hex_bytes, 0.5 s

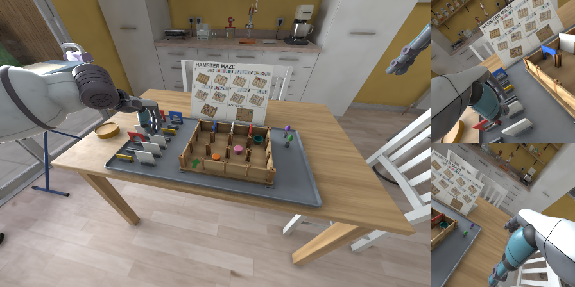R 450 111 345, 0 100 0, 21 0 98, 119, tips 21 -14 152, 30 130 154, 6 130 155. L -252 366 493, 2 100 4, -21 4 -98, 14, tips 21 -41 153, 29 -75 154, 6 -75 154. Base. Head 12 42. Camera 478, 0 67 74, 100 0 0

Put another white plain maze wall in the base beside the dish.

8008008008008008000008008008008008008008008008007F681088B8077FC7F1E2B800800800800800800800800800800800800800800
